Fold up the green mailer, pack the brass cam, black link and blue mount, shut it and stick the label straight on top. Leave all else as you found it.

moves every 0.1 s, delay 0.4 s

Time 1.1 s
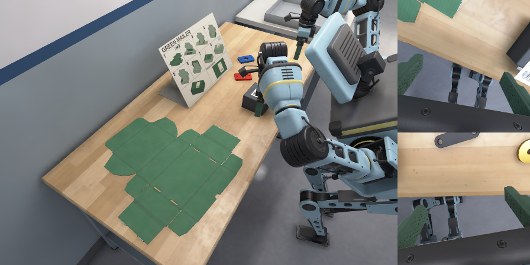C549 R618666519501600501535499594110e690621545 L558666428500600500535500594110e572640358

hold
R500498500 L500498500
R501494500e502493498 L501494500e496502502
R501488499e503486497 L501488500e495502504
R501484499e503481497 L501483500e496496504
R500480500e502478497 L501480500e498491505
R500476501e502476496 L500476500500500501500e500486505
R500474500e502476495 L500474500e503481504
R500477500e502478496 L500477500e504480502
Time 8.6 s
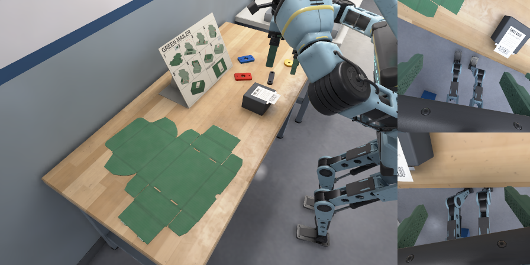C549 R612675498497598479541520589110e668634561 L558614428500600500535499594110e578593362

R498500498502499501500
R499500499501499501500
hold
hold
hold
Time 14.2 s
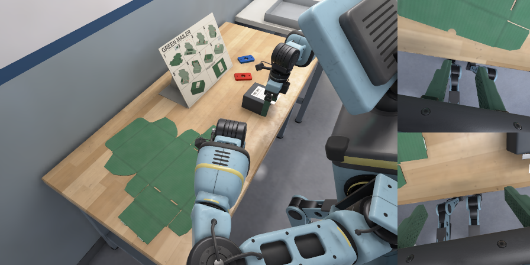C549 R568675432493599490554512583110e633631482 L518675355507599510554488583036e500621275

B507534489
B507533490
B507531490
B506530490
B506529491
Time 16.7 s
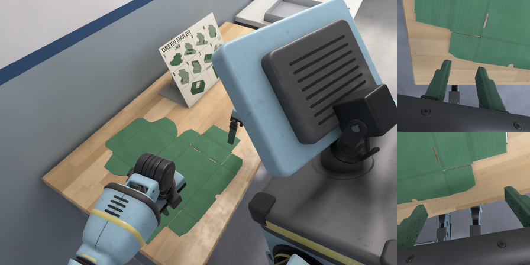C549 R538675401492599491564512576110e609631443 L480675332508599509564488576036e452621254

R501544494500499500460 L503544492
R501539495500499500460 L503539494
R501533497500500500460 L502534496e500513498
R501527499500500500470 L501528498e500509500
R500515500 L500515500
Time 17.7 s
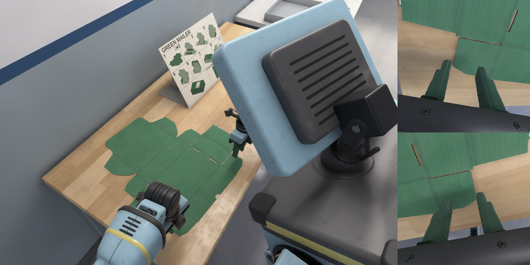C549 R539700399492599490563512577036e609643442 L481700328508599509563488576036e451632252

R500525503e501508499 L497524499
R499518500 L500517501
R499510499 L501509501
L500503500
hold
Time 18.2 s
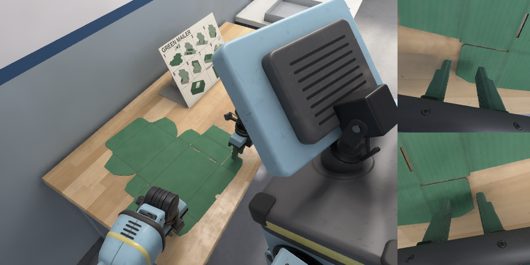C549 R539708400492599490563512577036e610646442 L480708328508599509563488577036e452636252

hold
R500504499 L499503501
R500503499 L499505501
L499506500
hold
hold
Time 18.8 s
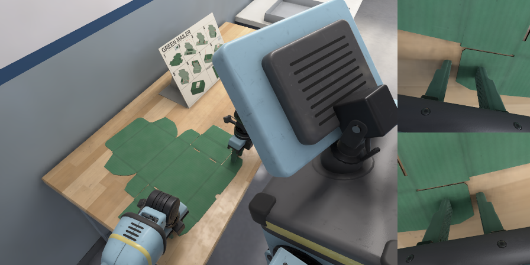C549 R539710400493599491563511577036e609646441 L480710328507599509563488577036e452637253

R499502497 L501504503
R497502495 L503502505
R495502492 L505502507
R494501492 L506502508
R496501495
hold
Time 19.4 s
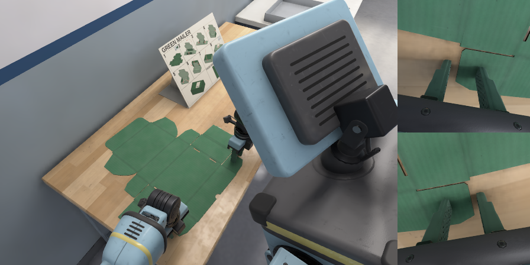C549 R538710400493599491563511577036e608647441 L481710328507599508563490577036e451638254

hold
R498501497 L502502503
R497501496 L503502504
hold
L503502504502500498500
hold
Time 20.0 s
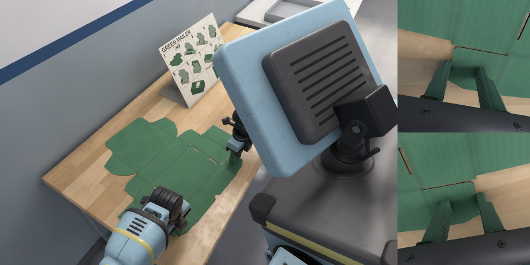C549 R537710398493599492563511577038e606647441 L482710330506599508563490577037e451638256

hold
R497499496 L503499504
R497497496 L503497504
R497493496 L503493504
R497489496 L504489504e499492500
R496485494 L504485505
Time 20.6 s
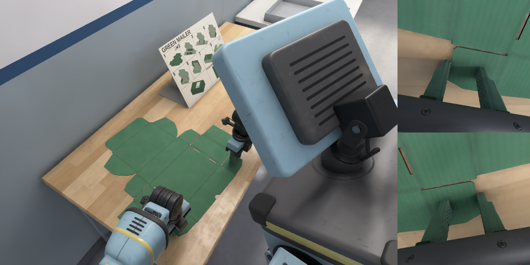C549 R537710398493599492563510577038e606647441 L482710330507599508563490577038e451638256

R495483493 L505484507
R494484491 L507484508
R493486490 L508486509
R494490491 L507490508
R496496495 L504496505
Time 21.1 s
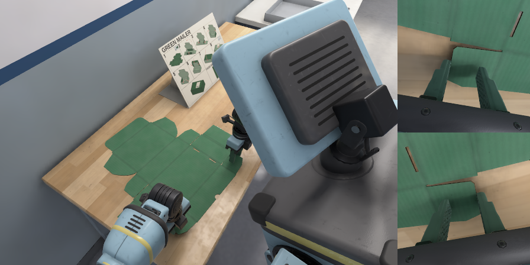C549 R536703397493599492563511577038e605645441 L482704331507599508563489577038e451634257

R504503505495500504500 L496503495505500496500
R512509514491500507500e541502504 L489510486509500493500
R512517514490500508500 L490518486511500492500
R507522508490500508500 L494522492511500492500
R500517501492500506500 L499516500508500494500
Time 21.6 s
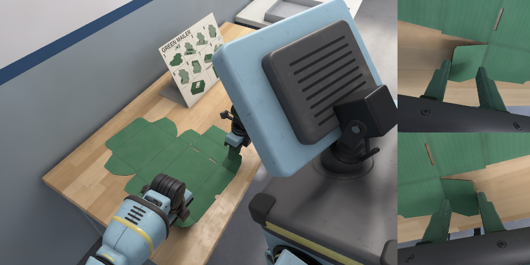C549 R535699395493599491563512577037e605644442 L484699333508599509563488577036e451633255

R495507495495500504500 L504507506505500496500
R493502492 L507502508
R493499490499500501500 L508498509
R493491491 L507491509
R493484490 L507484509
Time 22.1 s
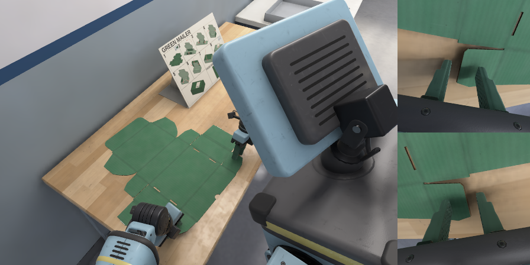C549 R538707399479595475560532573036e620647441 L481708329521594526560467573036e454639242

R491481488 L510481511e496490512
R488481484 L513481515
R485483481 L515483519
R482486478e472496498 L517487522
R482492478498500501500e474498497 L518494522502500499500
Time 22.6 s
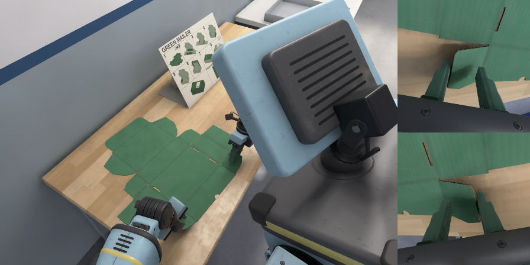C549 R534702394478594474560534573036e614647442 L485702334521594527559466573036e453637247

R483500478497500502500 L517500521503500497500
R485506480496500504500 L515506520504500496500
R486510482495500505500 L514510518505500496500
R489514486494500504500 L512514514506500496500
R492516489494500504500 L508515510506500496500
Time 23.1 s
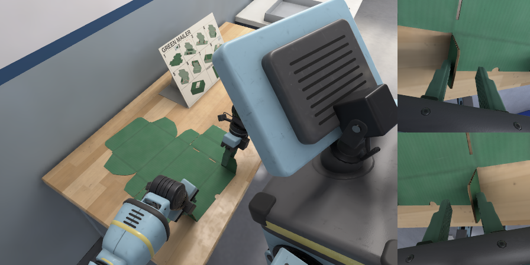C549 R525696384477593472559536572036e600646440 L494697344522593528559464572036e451636260

R495514493495500504500 L505513506505500496500
R497511497497500503500 L503511503504500497500
R499506499498500502500 L502507502502500498500
R500502501500500500500 L499502500500500500500
R504492509505500496500 L492492494495500504500e498486502
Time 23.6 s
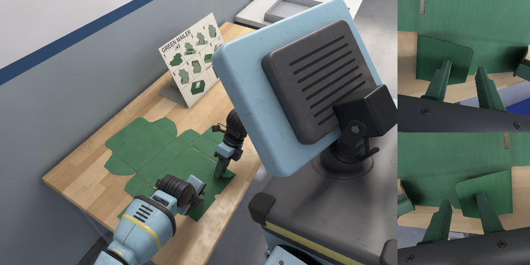C549 R519703375470588463556548568036e599654438 L500704352530588537556452568036e452643263

R507484519510500493500 L483484488490500508500
R505485525512500491500 L476485490488500510500
R501491529513500489500 L472491493487500510500
R496496534513500489500 L467495496487500510500
R493499537512500490500 L462499499488500509500
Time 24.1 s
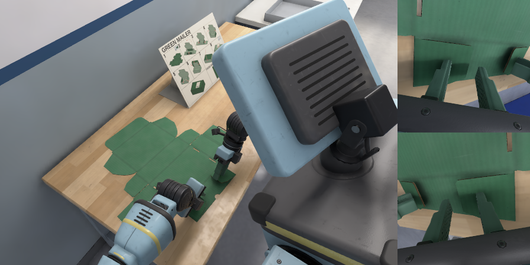C549 R520701379473591468557541571036e598651439 L497701350526591532558459570036e451639264

R490500541509500493500e490487500 L457500502491500507500
R486499544505500496500 L454499504495500505500e500492505
R484499547502500498500 L451499506
R480500548 L449499509499500501500
R477504545 L450503512
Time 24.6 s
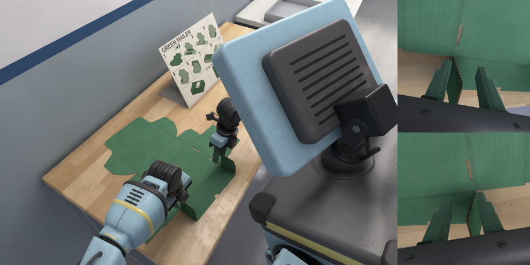C549 R518699398491599489563515577036e591642439 L477699349510599512562485577036e451633270

R472504543501500500500 L451503518
R468506540 L453505523e503503528
R467506535 L458506524e505503531
R479504520 L475504516
R493500506 L492501506
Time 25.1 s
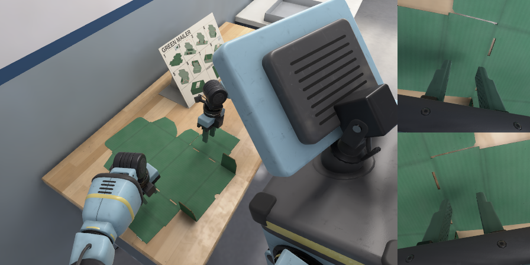C549 R507699424492599490563512577036e586641437 L450699355508599509563488577036e451633275

R500500500501500500500
hold
hold
hold
hold
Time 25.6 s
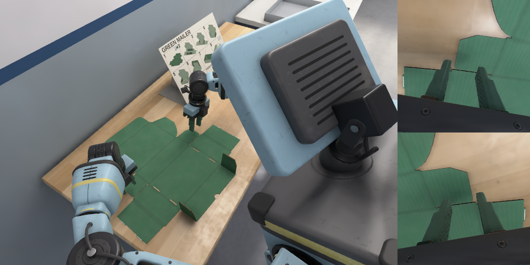C549 R498700434492599490563512577036e578642433 L438701362508599509563488577036e453634284

R498512500 L499511501
R496523501 L498522503
R497524500 L499524504
R498516499 L500517503
R498508497 L503509503
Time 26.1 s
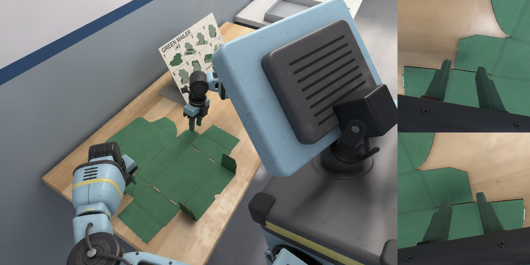C549 R497702434492599491563512577036e577643433 L438703362508599509563488577036e453635284

R496504495 L504503505
R494504492e495499497 L505502506
R493504491 L505502507
R495504492
hold
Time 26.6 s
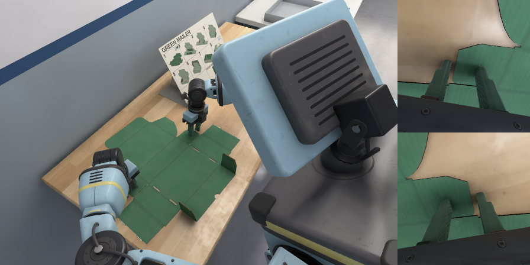C549 R496709434493599492563511577037e575646431 L439710363507599509563488577036e454639287

L502501503
hold
hold
R496500494 L502499503
R496496494 L501497502
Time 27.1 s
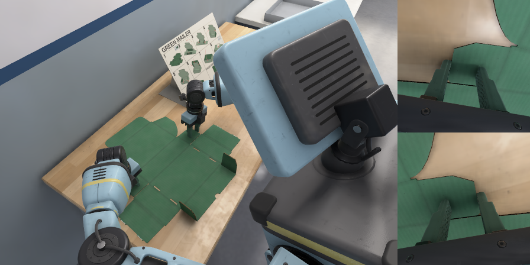C549 R495709433494600493564509577038e574645430 L440710365507599508563489577037e455639288

R496492494 L501493502
R497488495 L503488504
R497486494 L505485506
R495484493 L506484507e500490500
R493484492 L507484508e500490503
R493485490 L508485509e501492503
R494490491 L507490508
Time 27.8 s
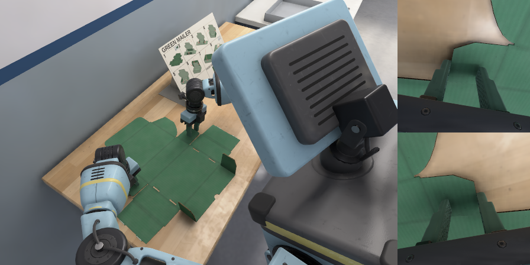C549 R495706433493599492563510577037e574644431 L439707365507599508563489577037e454637288

R496495495498500501500 L505495505502501498500
R504503505495500504500 L497503495505500496500
R511509514491499507500 L489510486508500493500
R512517515490500508500 L487517486510500492500
R506522507490500508500 L494522493511500492500
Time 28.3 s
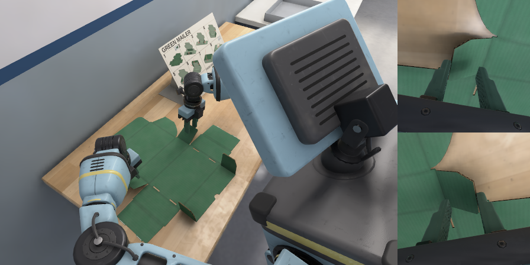C549 R493698430493599492563511577037e573640431 L441699367507599509563489577037e454633289

R501517500492500506500 L500517499508500494500
R496507495495500504500 L504507505505500496500
R494501492 L506501508
R493499491 L508498509
R493492491e494493499 L508491509
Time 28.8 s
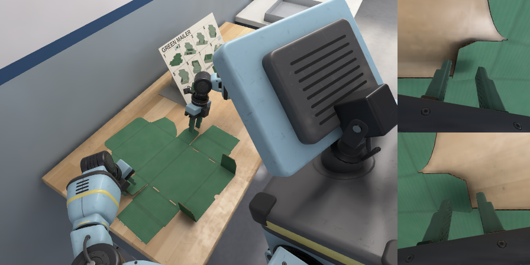C549 R497706435481595477560530574036e582649434 L438708362519595524560470574036e453642279

R492484490 L508484510
R490480487 L510481512e500488507
R488481484 L512482515
R485483481 L515484519
R483487478499500500500 L517487521
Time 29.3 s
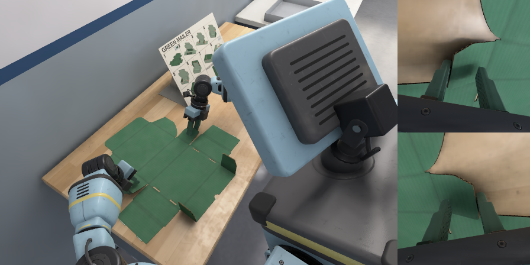C549 R493704431479594474560533573036e580647433 L441705367521594526560466573036e453641281

R482493478498500501500 L517493521502500499500
R483500478497500503500 L517499521503500497500
R484507479496500504500 L516506520504500496500
R486511482495500504500 L514510518505500496500
R489514486494500504500 L511514514506500496500e503512504
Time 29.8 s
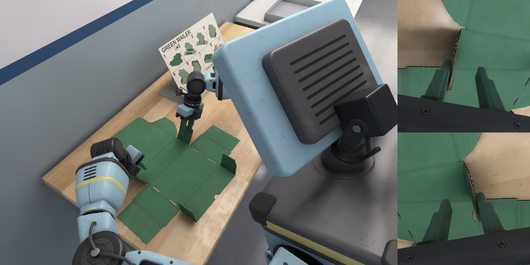C549 R484695420478594473559535572036e573644430 L450697377522594527559465572036e455638288

R492515490494500504500e500511497 L508515510506500496500e502511502
R495514494495500504500 L506514506505500496500
R498511497497500503500 L503511504504500497500
R499507498498501502500 L501507502
R501502500500500500500 L500502499500500500500
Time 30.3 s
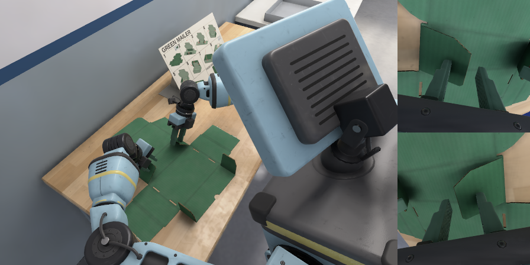C549 R478700411472589465557545569036e569650426 L456701386528589535557455569036e457643292

R506492508505500496500 L496491489494500505500
R511483516510500492500 L492482478489500510500
R512484517511499488500 L494484472488499514500
R511491515511499486500 L500493469489498517500
R509496513510499485500 L506498468491499519500e494477484
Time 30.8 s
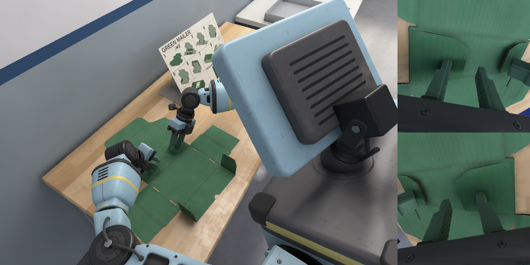C549 R477704411469588463555548568036e570651427 L458705386531588537556452568036e457644291

R508498514510499484500 L511500468493499519500e495479484
R508499513510498484500 L521501467498498518500e496485482
R507499512509498485500 L530502466503498518500e496491479
R504498508506499491500 L537501466506498518500e497496483
R502500503503500496500 L541503465508499517500e499503490
